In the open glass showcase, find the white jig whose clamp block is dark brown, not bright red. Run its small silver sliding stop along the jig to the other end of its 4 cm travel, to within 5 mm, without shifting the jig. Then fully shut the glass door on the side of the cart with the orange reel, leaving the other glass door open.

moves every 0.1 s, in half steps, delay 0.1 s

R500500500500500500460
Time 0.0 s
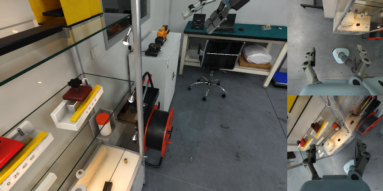C537 R540538382440573532577541549104e650521368 L483565182464590525534488593104e545539105

R490512508503498501460
R473532519506492504460
R460544526507490508460
R459544528507490508460
R459540524506492506460
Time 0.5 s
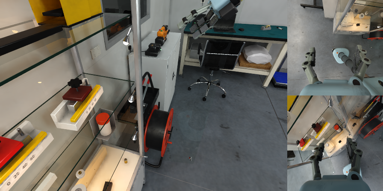C537 R534545386436570531572542555058e645534376 L483565182464590525534488593104e545539105

R462536519506494504469e457572522 L501500497
R463536514506494504500e442586521
R460536513506494504500e428600517
R451542518507494502500e421606509
R442548521507494502500e411608497 Le500498500
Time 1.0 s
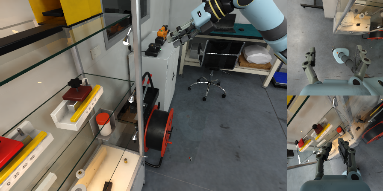C537 R524555391431566530567542562020e630560383 L483565182464590525534488593104e545540105

R428552519507494502500
R421556515509494501500 L501500497
R412556514511494501500
R407556511513496500500
R406552508513496500500
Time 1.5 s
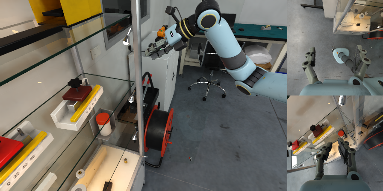C537 R503569396428563530562538569020e602588378 L483564182464590524534488593104e545539105

R405550506513498500500
R404544504513498502500
R402542502515498501500
R401536501515500501500
R399534499518500503500
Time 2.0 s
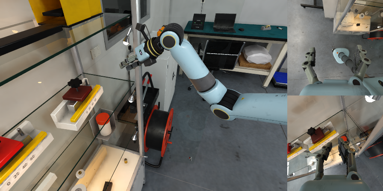C537 R477582396427560534560530574020e575602360 L483565182464590524533488593104e545539105

R400528497519500506500
R401524494520502508500
R412518495520502508500
R425510495517500507500
R453504496512500505500
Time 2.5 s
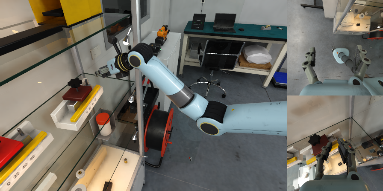C537 R452589395425550543559520578020e557603344 L483565182464590524534488593104e545539105

R480500498
R498498501503500503500
hold
hold
hold
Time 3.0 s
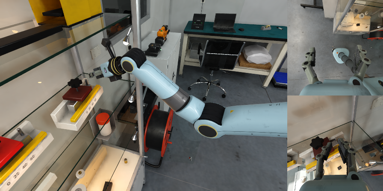C537 R447589395424547545558518579020e554602341 L483564182464590525534488593104e545539105

hold
R487518511500502500500
R471536520
R460544526500502500500
R458540526500504500500
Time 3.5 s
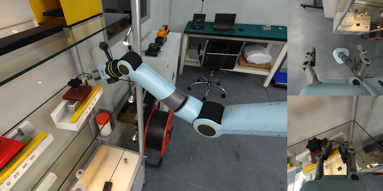C537 R443594397424547545559518579020e552600340 L483564182464590525534488593104e545539105

R461532523
R468522519
R478514516
R483510512500500500480
R490506509
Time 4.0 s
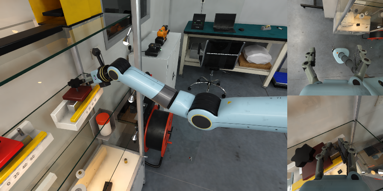C537 R434601403425547546560518578020e547591340 L483565182464590525534488593104e545539105

R498504507
R504502511
R506502519
R507502527
R509502533
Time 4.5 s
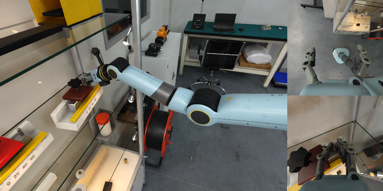C537 R434601406425547547560517579012e546588342 L483565182464590525534488593104e545539105

R509502533
R509502527
R506502519
R504502511
R504502505
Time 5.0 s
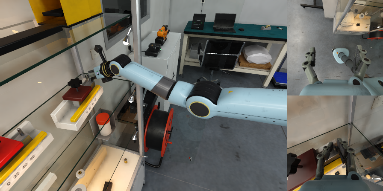C537 R435601412425547547560516579012e546583345 L483565182464590525534488593104e545539105

hold
hold
R503502503
R504500507
hold
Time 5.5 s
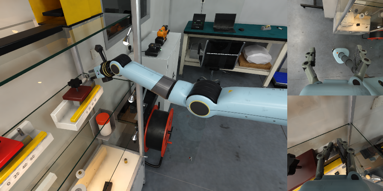C537 R435601413425547547560516579012e546582345 L483565182464590525534488593104e545539105

hold
hold
R503500501497500503510
R503500501497500503505
hold
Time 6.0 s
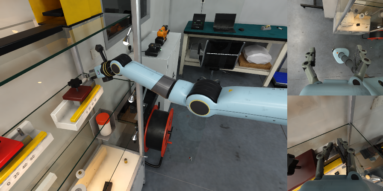C537 R435601413425547547559517579019e546582346 L483565182464590525534488593104e545539105

hold
R500500500498500501497
hold
R513492494
R532478481
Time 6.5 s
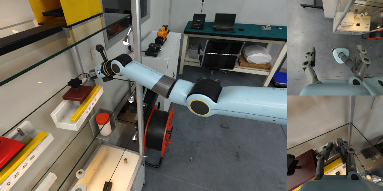C537 R435601413425547546559518578015e546582346 L483565182464590525533488593104e545540105

R558478471501500496500
R583492465501498491500
R597516462503496489503
R600538470504496486503
R596554477506496485500
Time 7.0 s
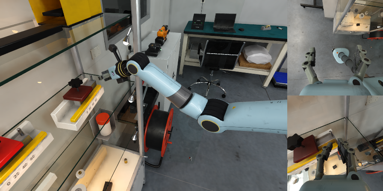C537 R455601405427551546560514579018e559602346 L483565182464590525534488593104e545539105

R593562482506496485500
R594566484507496483500
R592568487508496485500
R591570487508494485500
R589574488510494484500
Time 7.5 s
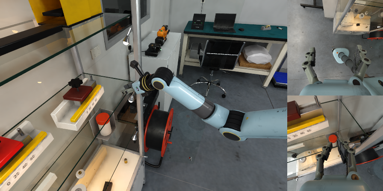C537 R480617401433557548558501581018e582618349 L483565182464590525534488593104e545539105

R587576489510496486500
R587576491510496486500
R587574491510494486500
R587574491512494486500
R588574492513494487500
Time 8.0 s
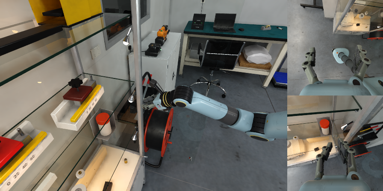C537 R503637399438560551554485583018e610623352 L483565182464590525534488593104e545539105

R588574492513494487500
R588572492512494486500
R589570494512494486500
R591566496513494487500
R593566495513492487500
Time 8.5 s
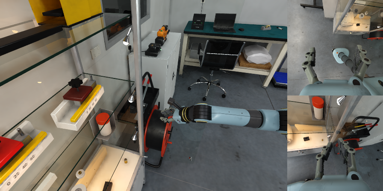C537 R527656397443561555547469583018e636619353 L483565182464590525534488593104e545539105

R595564494512492486500
R596560496512492486500
R598556498512492486500
R601554499512492486500
R601550501512490486500
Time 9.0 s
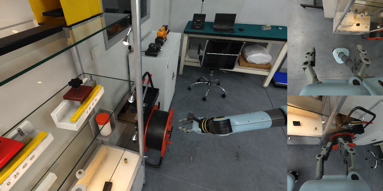C537 R553672396446561558536454581018e655607353 L483565182464590525534488593104e545539105

R604546504512490486500
R605542506513490483500
R606538508513490483500
R607534513514488485500
R610528521514486485500
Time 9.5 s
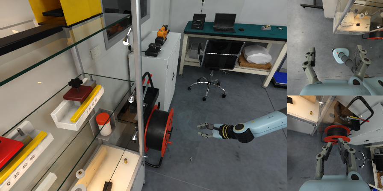C537 R581683397448561560520441578018e666594355 L483565182464590525534488593104e545539105

R603522534516486484500
R595514551518484484500
R570500574518482486500
R535482594520480489500
R497468600521480493500
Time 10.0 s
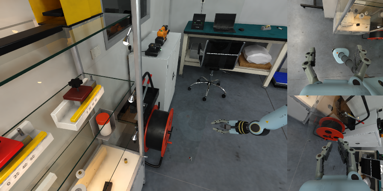C537 R604686411446558561500428569018e668583359 L483564182464590525534488593104e545539105

R463460594518480498500
R441454582516484503500
R426452570513488506500
R428458549509492508500
R437468520503496510500
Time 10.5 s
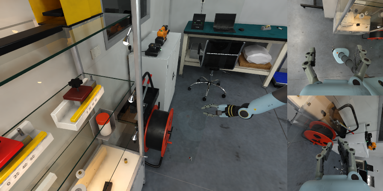C537 R592676433436550559490419558018e660581366 L483564182464590525534488593104e545539105

R456480502501498508500
R478490497
hold
hold
hold
R498500480497500503500
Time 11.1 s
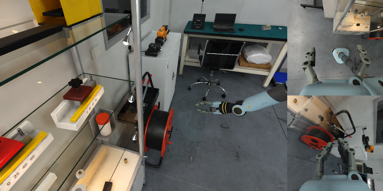C537 R584673434433547558493418557018e657583367 L483564182464590525534488593104e545539105

R493502460496498506500
R492504450496498506500
R492504450496500506500
R490504444494500506500
R487504439492500507500
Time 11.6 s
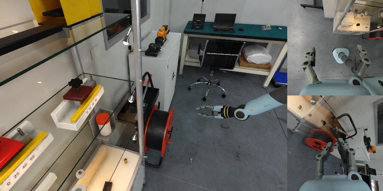C537 R583673425431546556496420560018e659581367 L483564182464590525534488593104e545539105

R481504428490502508500
R475504416487504506500
R467504406485506507500
R461504399485506507500
R455504399484506507500
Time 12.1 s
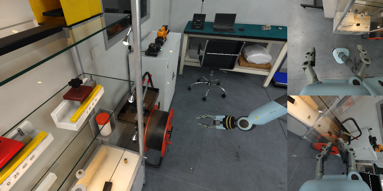C537 R577674405430547554502426568018e663584363 L483565182464590525534488593104e545539105

R451504402483506506500
R446504406484506507500
R441504408484506509500
R433504410485506513500
R429504416487506513500
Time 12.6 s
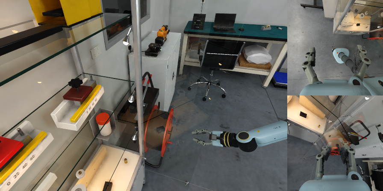C537 R564676379431550552513437577018e669603343 L483564182464590524534488593104e545539105

R422504422488506514500
R417504426488504514500
R413504434486506515500
R411504441486506515500
R407504446486508515500
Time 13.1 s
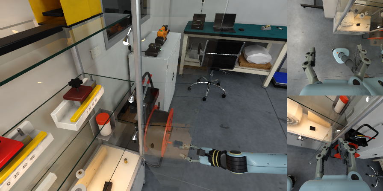C537 R542677359428546552526448582018e657628312 L483565182464590524533488593104e545539105

R404506451486510515500
R400506459485508513500
R398506466485508511500
R397504475486506509500
R397504481485504507500
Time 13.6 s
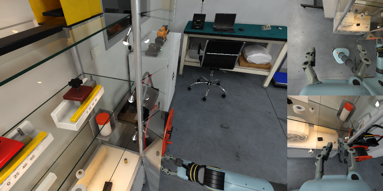C537 R516678346427544553539463584018e632639291 L483565182464590524533488593104e545539105

R398502489487502504500
R399502495486502502500
R408502501488500502500
R416500506490498501500
R428500511492498502500
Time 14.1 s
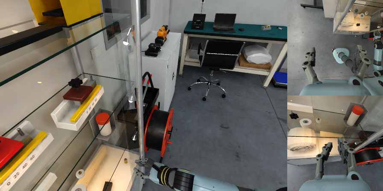C537 R488678343426546549542475587018e605641290 L483565182464590525534488593104e545539105

R437500514494498502500
R448502515494500500500
R456502514494500500500
R466502511
R472500511498498501500
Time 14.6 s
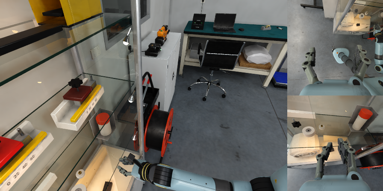C537 R471678345425548546542481589018e589638297 L483565182464590525534488593104e545539105

R478498509498498501500
R483498506498500501500
R483498506498500501497
hold
hold
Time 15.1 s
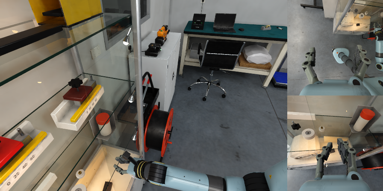C537 R468678347425549545542482589017e585637299 L484564182463590525534488593104e545540105

hold
R482498502
R484498501
hold
hold
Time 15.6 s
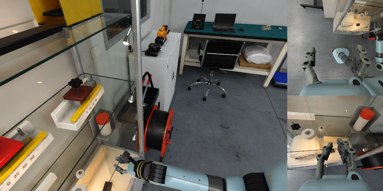C537 R468679347425549546543482589016e585637299 L484564182463590525534488593104e545540105

hold
R506498494
R530496484500496500533
R559496474
R577486471500498500540
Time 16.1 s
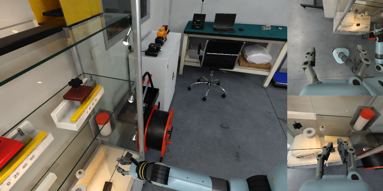C537 R471678345425549544542483589018e588638298 L482565182464590525533488593104e545540105

R582482473500500500540
R575484478500500500540
R555488480500500500540 L497500499
R537490484500500500540
R522494491501500502527 L498500501
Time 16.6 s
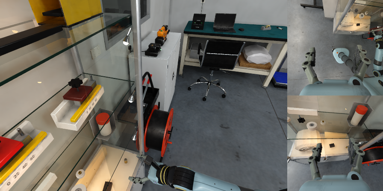C537 R490674339425549544541483589084e607641288 L483564182464590525534488593104e545540105

hold
hold
hold
hold
hold
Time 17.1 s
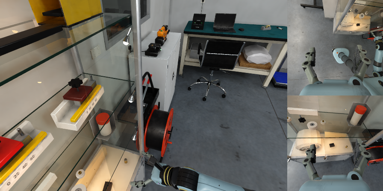C537 R492674338424548544542483589104e610641287 L483565182464590525534488593104e545539105

hold
hold
hold
hold
hold
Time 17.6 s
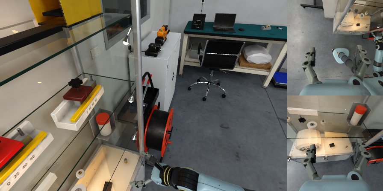C537 R492674338424548544542483589104e610641287 L483565182464590525534488593104e545539105

hold
hold
hold
hold
hold
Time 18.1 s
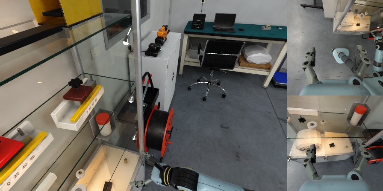C537 R492674338424548544542483589104e610641287 L483565182464590525534488593104e545539105

done
